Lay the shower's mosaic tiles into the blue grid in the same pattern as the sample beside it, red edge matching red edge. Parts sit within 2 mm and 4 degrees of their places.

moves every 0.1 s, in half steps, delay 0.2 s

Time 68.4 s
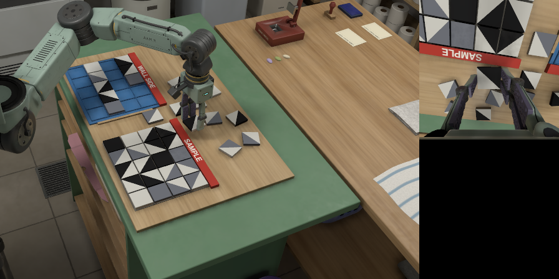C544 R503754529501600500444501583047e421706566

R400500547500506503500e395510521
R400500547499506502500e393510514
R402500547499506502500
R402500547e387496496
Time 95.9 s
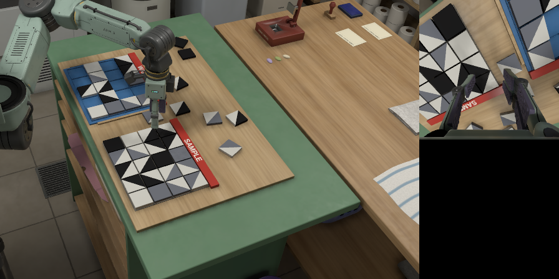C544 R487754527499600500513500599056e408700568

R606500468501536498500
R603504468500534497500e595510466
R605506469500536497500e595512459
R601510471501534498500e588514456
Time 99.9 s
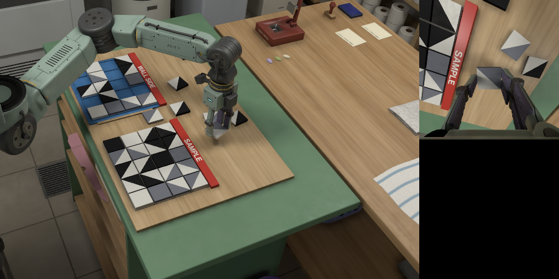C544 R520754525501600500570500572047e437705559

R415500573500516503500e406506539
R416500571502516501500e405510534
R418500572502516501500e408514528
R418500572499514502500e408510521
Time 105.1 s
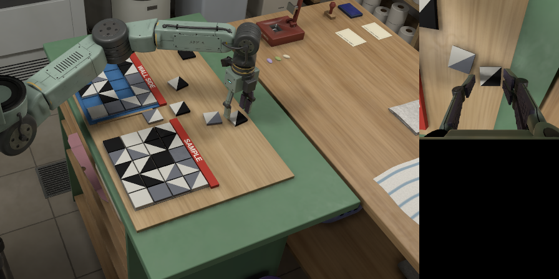C544 R540759544499600500582501558056e451710550

hold
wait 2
R499510502
R499518502
R499520502
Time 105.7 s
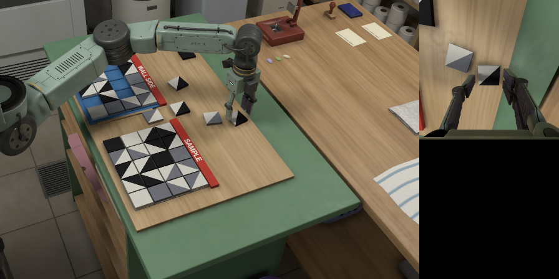C544 R541759544500600500582500558056e451710550

R500512500e500496500
Re497496500
hold
R500500500500500500488
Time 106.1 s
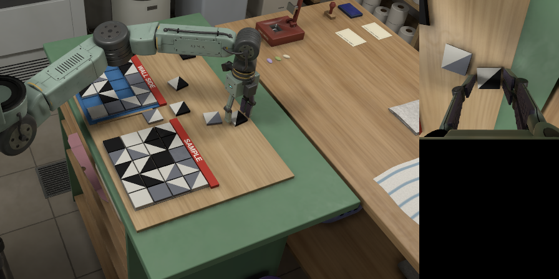C544 R541763544500600500582500558056e451710551

R500502500
hold
hold
R500500500500500500494
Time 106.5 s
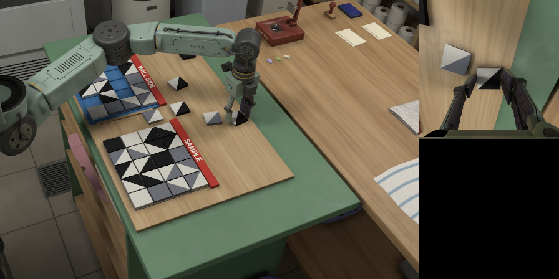C544 R541763544500600500582500558048e451711551

hold
R500498500
R500486500
R497472500
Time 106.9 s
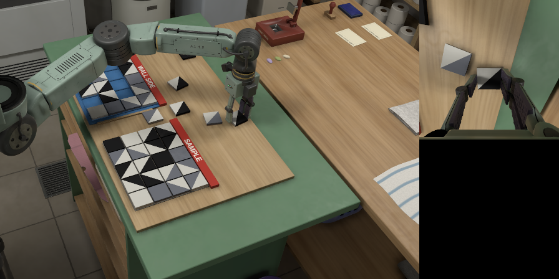C544 R541763544500600500582500558047e451711551

R484466500500496500500
R467468502500488500500
R445476504500480500500e448478532
R424482508500472500500e429478543
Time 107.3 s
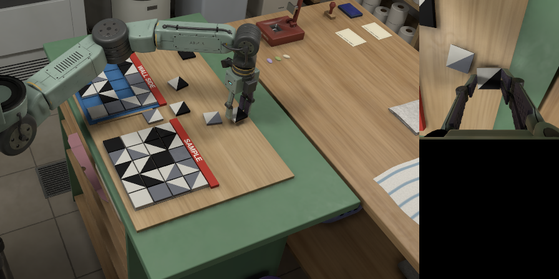C544 R538757544500600500580500559047e448708552

R407490509499466502500e415482547
R399494510499462502500e404484545
R396498511499460502500e403488540
R394498509499460502500e401488533
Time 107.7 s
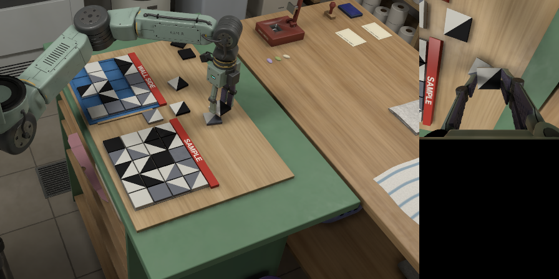C544 R522754545501600501566499575047e430704562

R392500510497460503500e398488527
R392500510497460503500e395488521
R396500511499460502500e399490513
R394500509499460502500e394490506
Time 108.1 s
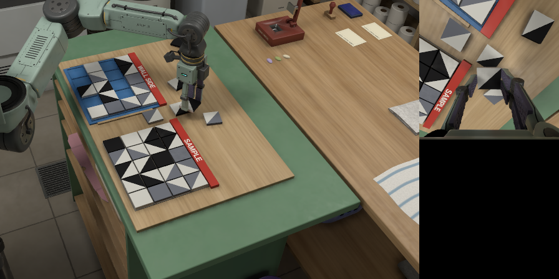C544 R499754548501600501541499591047e409701568

R394500509499460502500e393490501
R392500510499460502500e390490493
R393500511499460502500e391492485
R393500511499460502500e388494479
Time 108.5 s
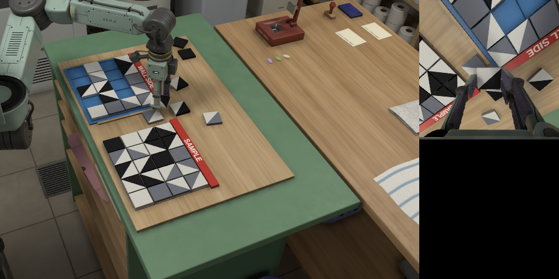C544 R477754549501600501514499599047e386699568

R394500509499460502500e389496471
R393502511499460502500e388498463
R396506511499460502500e393502457
R403510508499464502500e401506453
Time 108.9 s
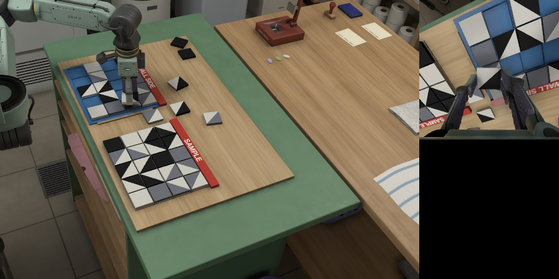C544 R455754551501600501485500599047e362698562

R422514506499470502500e422510460
R438514506499476502500e438510465
R461512504500486500500e461506476
R477510502500492500500
